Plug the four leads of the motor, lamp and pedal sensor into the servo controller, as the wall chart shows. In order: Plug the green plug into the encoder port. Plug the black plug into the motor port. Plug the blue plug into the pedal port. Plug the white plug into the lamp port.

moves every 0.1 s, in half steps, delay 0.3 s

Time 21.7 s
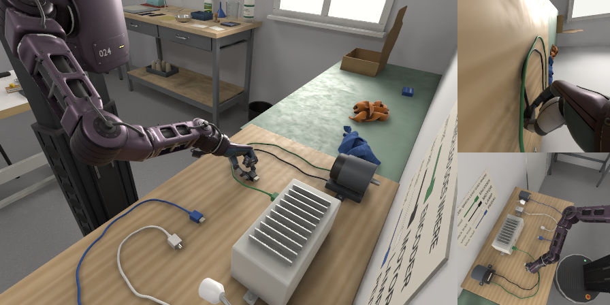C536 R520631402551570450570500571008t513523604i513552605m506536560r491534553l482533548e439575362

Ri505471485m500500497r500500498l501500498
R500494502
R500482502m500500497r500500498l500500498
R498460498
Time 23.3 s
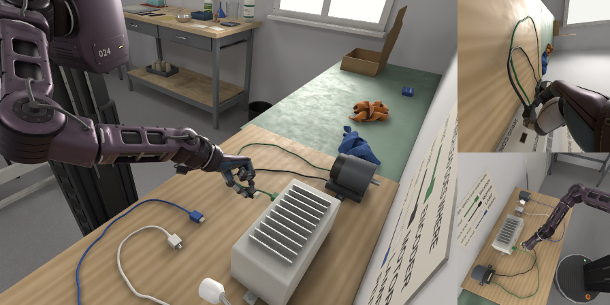C536 R516617368555570455564499577008t512524604i513552605m506538552r492535548l482534544e425557341

R517502490
R507498495
Rt505529487r500501499l500501499
hold
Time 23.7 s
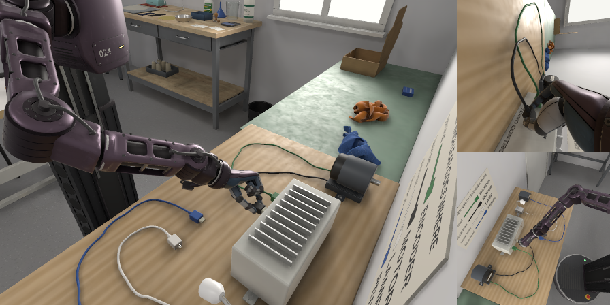C536 R521621361555570456563499577008t512524604i513552605m506538552r492535548l482534544e427557343

hold
hold
R501500504503496506500
R502498500504492512500
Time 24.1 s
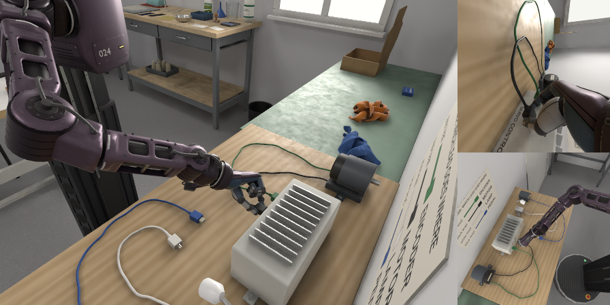C536 R521621360555570455564499577008t513524604i513552605m506538552r492536547l482535543e428557343

R505496495
R507498495501498504500
R505498495498496502500
R506498497497494505500
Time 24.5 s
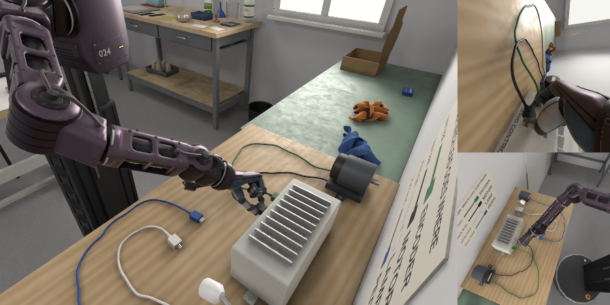C536 R522621360554573458561501579008t513524604i513552605m506538552r492536547l482535543e431553343

R507498495495492505500
R509498493493492505500
R511498490493490505500
R512498488493490505500
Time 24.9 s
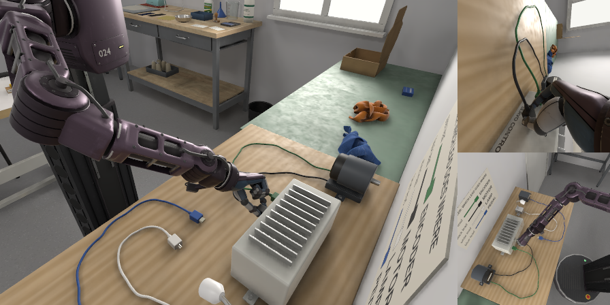C536 R523621359553574459558503581008t515524604i513552605m506538552r492536547l482535543e434549343

R512498486491492505500
R514498484491492505500t498528488
R516498482493492505500
R515498480492494503500t495527488
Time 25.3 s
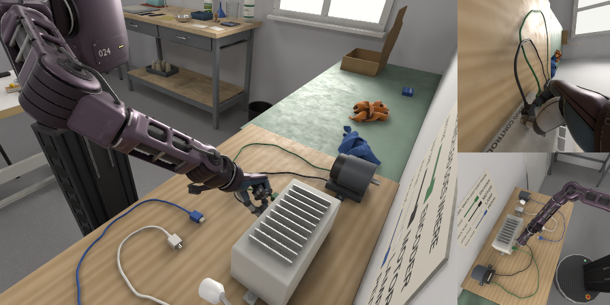C536 R524621359553575460552509585007t519525604i513552605m506538552r492536547l482535543e440544345

R516500482t496527488
R512502486496500501500
hold
hold
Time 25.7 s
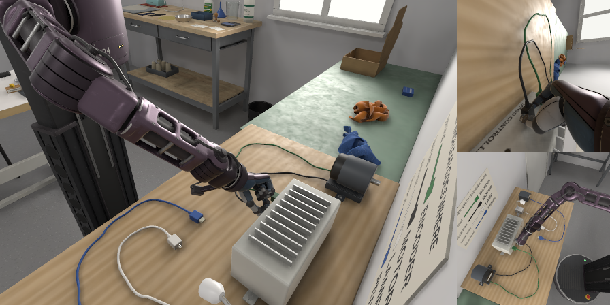C536 R525620358553574460546514588007t520526603i513553605m506538552r492536547l482535543e444539348

R505506493503510495500
R500506498509516491500
R496506503513518490500
R495504505511518490500
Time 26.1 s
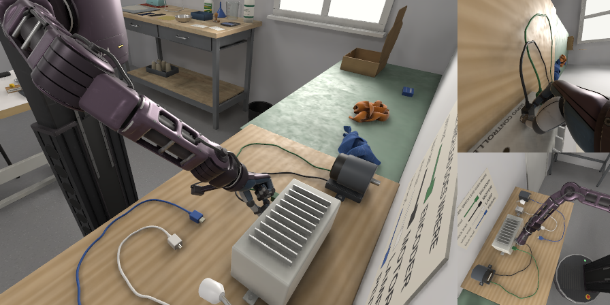C536 R525620357553574460546514587007t520526603i514553605m506538552r492536547l482535543e445538349

R497502505505512493500t501528487
hold
R498500502t504529487
hold
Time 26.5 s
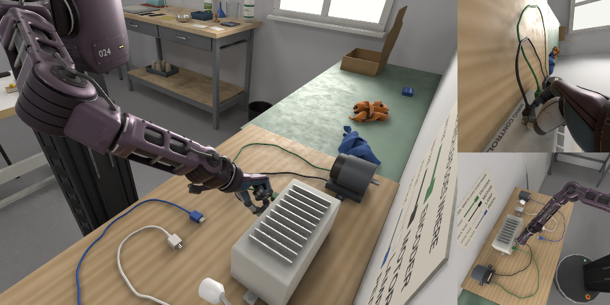C536 R524621358553574459557504582008t515525604i513552605m506538552r492536547l482535543e438546344

hold
Rt502516495i502485495
R500500500t499500500i500499500
Rt500498500i500502500
R500496500t500496500i500504500
R500490502t500491500i500510500m500500502r500500501l500500501
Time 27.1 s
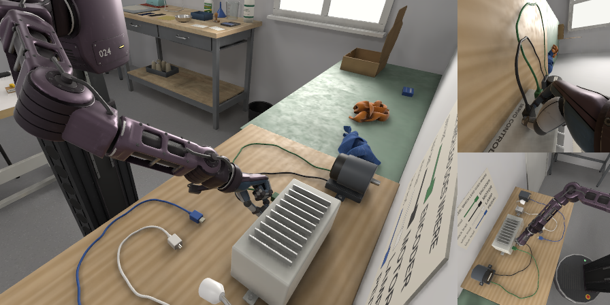C536 R524621358553574459558504582009t515524604i513553605m506538552r492536547l482535543e436548344

R495482505t499489500i500513499m500499506r500497503l501497502
R483470510t498492500i500509499m500498506r500499505l500498504
R469460512i500504500m500499506r500499503l500499503
R446462516t499499500m500500504r500500502l500500502
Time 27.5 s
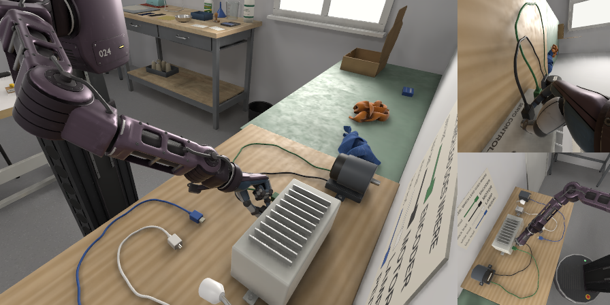C536 R524620358553574459558504581019t515518604i513561606m506537554r492535547l482535543e436547344

R422472517502500500500i500499500m500501503r500500502l500501503
R401486516502498498500i500499500
R393496515502498498500r500500502l500500502
R389508516502498498500r500500502
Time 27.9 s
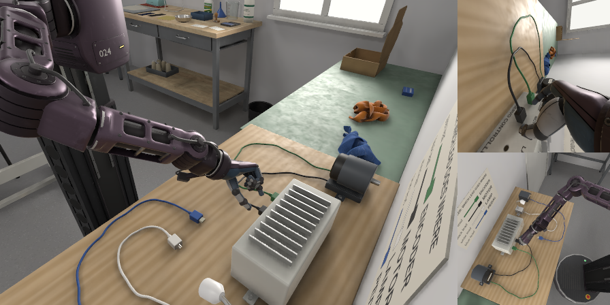C536 R516613360553574459558504581027t513512604i513567605m506536561r492534551l482533547e430543339

R391518516502498498500
R405536514502498498500r500500502l501500501
R425548511502500498500
R449548507502500498500l500500501
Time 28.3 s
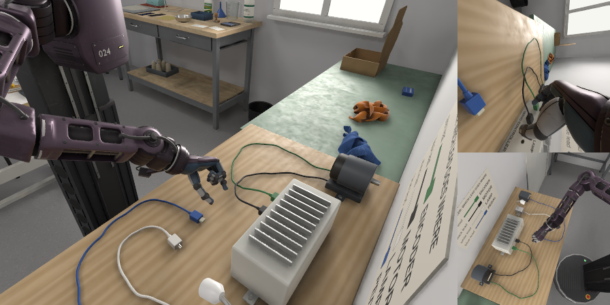C536 R494613363555573460557502582027t513512604i513566605m506537562r492534554l482533549e410546333

R466540505
R482528505
R493514505
R498504502
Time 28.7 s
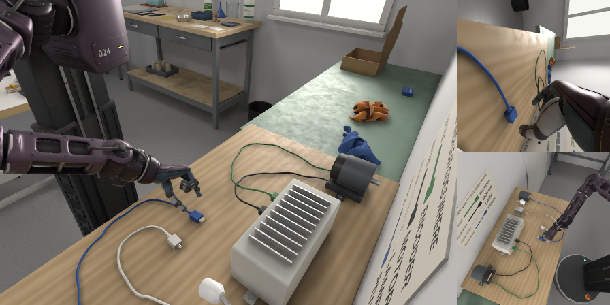C536 R479622365556573461557500582027t513512604i513566605m506537562r492534556l482533550e394554334

R498502502
hold
hold
hold
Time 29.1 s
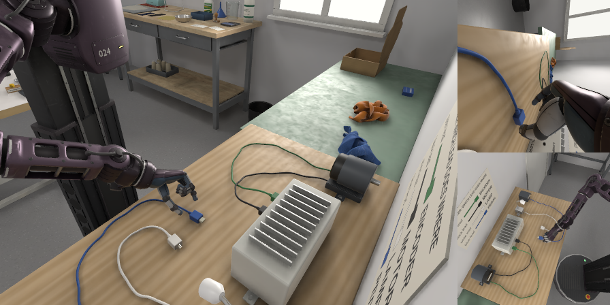C536 R478624365556573461557500582027t513512604i513566605m506537562r492534556l482533550e393555335

R508508499t500505500i500495500
R513518494498498500500
R517526492i500495500
R517528492t500504500i500495500
R513522494i500495500
R509514495t499503500i500495500
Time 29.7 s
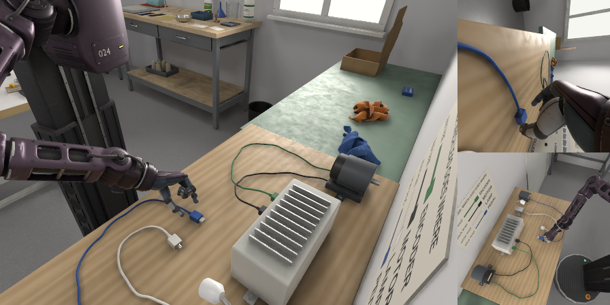C536 R479626365557573461557500583022t513515604i513563605m506537562r492534556l482533550e394557335

Rt499504500i500495500
Ri500495500
Rt500504500i500495500
Rt500504500i500494500
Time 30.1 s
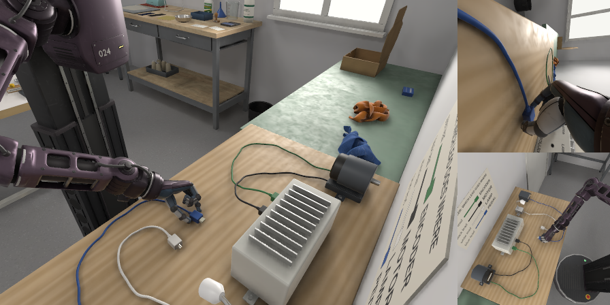C536 R482631363557573461556500583016t513519604i513557605m506537562r492534556l482533550e396560336

R500500502t501505499i501494498
Rt502517495i503483493m500500498r500500498l501500498
Rt503527489i505474487m500500497
Rt503530487i505472485r500500497
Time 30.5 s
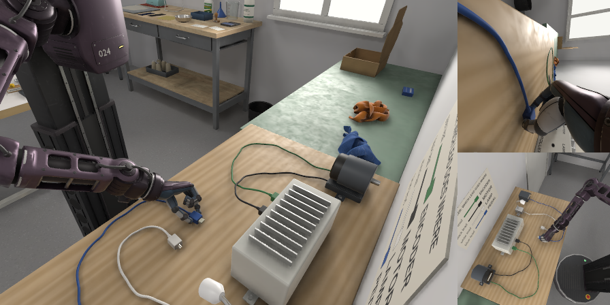C536 R482631363557573461556500583011t512521605i513553606m506537562r492534556l482533550e396560336

Rt504530487i506472485m500500497l500500498
Rr500500498
Ri505471485m500500497r500500498l500500498
R502494500r500500498l500500498
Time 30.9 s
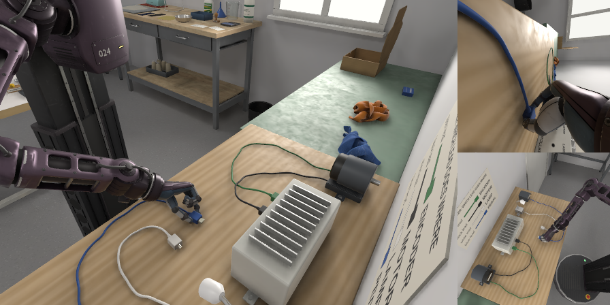C536 R482631363557573461556500583008t513523604i514551605m506537559r492534554l483533548e396560336

R505482495
R516468484500502500500m500500498r500500498l500501498
R532458467502504500500
R547460449502506500500t503529488m500500498r500500498l500501498
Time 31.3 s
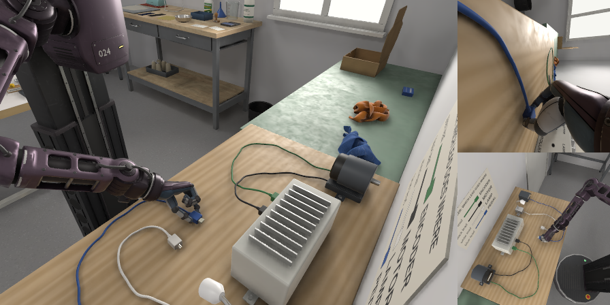C536 R482631362557573461556500583008t513524604i513552605m506537556r492534551l482533546e396560336

R559470435502510500500
R563480432502510500500
R558488439500510500500m500501499r499501499l500501499
R550492452
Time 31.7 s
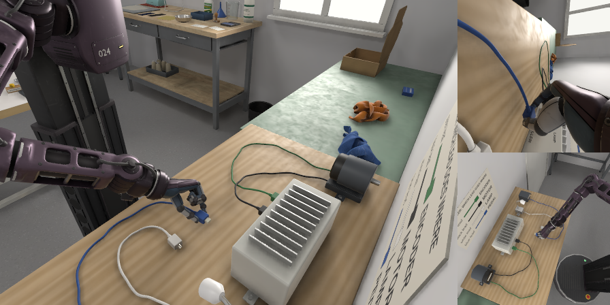C536 R488624356556573460558499581008t513524604i513552605m506537554r492534549l482534544e400553334

R540496466500504500500
R527496476
R514498488r500501499
R506498497
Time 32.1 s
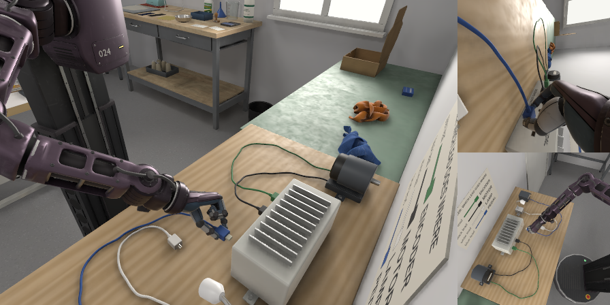C536 R500621343553573458563499577009t513524604i513552605m506538553r492534548l482535543e410549334

R502498500
hold
hold
hold
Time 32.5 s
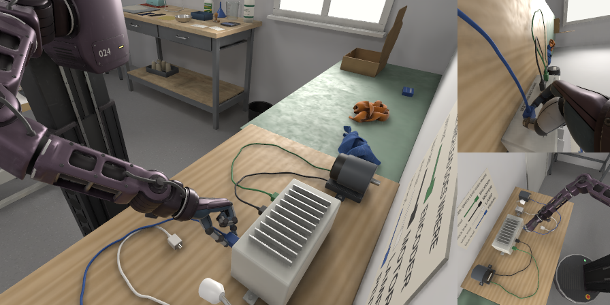C536 R504621339553573457564499577009t513524604i513552605m506538553r491535547l482536543e414549335

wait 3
R498498502500496498500
R500498500500494498500
R502498498
R506498497498498500500
R506500497496496503500
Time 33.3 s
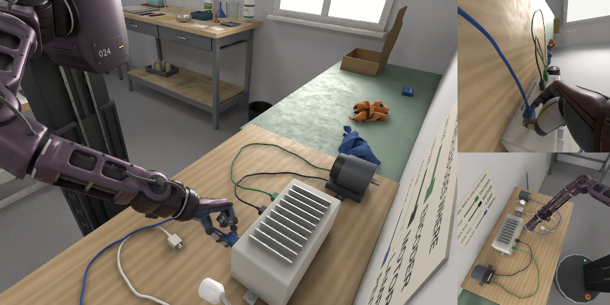C536 R504621339554573458563498578009t513524604i513552605m506538553r491535547l482536543e414549335

R508500497495494505500
R509498495495492505500
R509498493493492505500
R511498490493492505500
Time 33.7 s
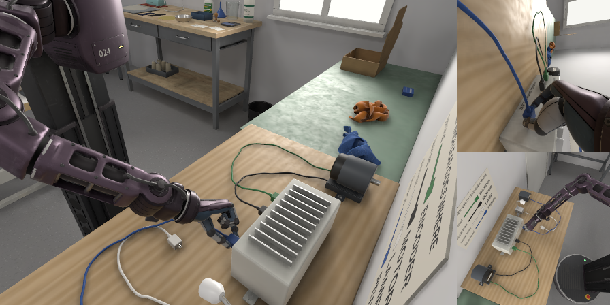C536 R505621338555573459561499579009t513524604i513552605m506538553r491535547l482536543e415548335

R515498490493490505500
R514498488493490505500
R516500486493492505500
R518500483493492505500
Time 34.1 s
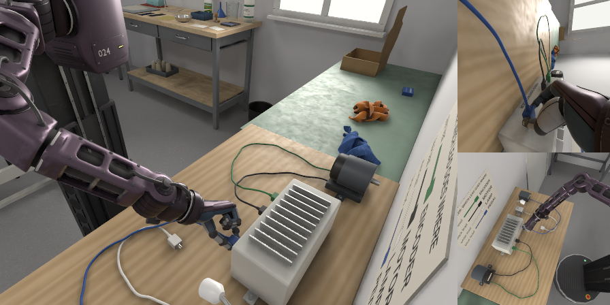C536 R506621337554573459556505583009t514523604i513551605m506538553r491535547l482536543e419544335

R520500483492494503500
R514500486494496503500
Rt496528488r500501500
hold
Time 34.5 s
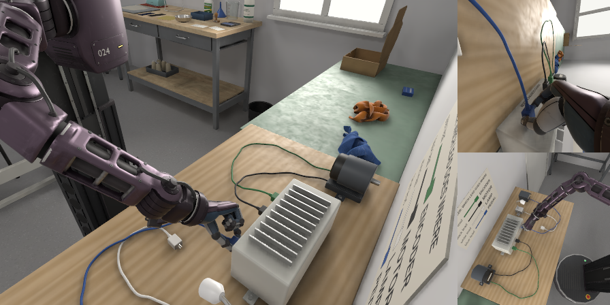C536 R507621336555573460550510586008t517524604i513552605m506538553r491535547l482536543e424541337

R512502488498502498500
Rt494527488
Rt498528488
R509502491502506498500
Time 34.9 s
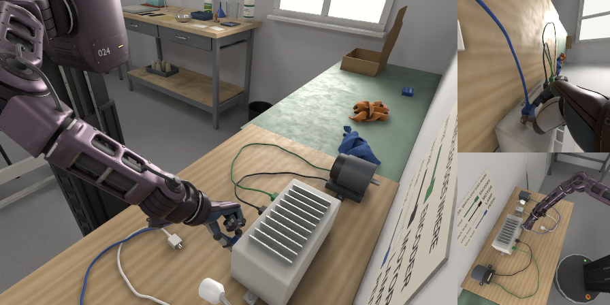C536 R507620336554574460547513587008t519525604i513552605m506538553r492536547l482536543e426540337

R505502495507512493500
R500502500511518490500
R497502505511518490500
R495502505509514491500
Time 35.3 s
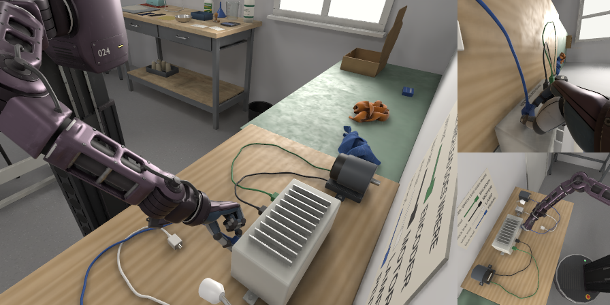C536 R507620336554573459550511586008t518525604i513552605m506538553r492536547l482536543e424542336

R497500505
Rt504529487
hold
hold
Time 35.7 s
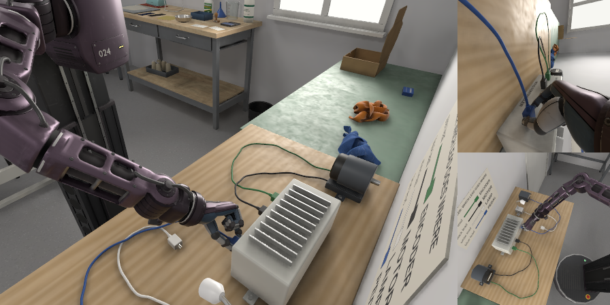C536 R507621336555573459558502581008t514524604i513552605m506538553r492536547l482536543e419546335

hold
Rt504522491i504477490
R500500502t501508498i501492498
R500498502t500499500i500501500
R500496502t500497500i500503500
R498492502t500496500i500505500
R497484505t499488500i500514500m500499504r500499504l500499503
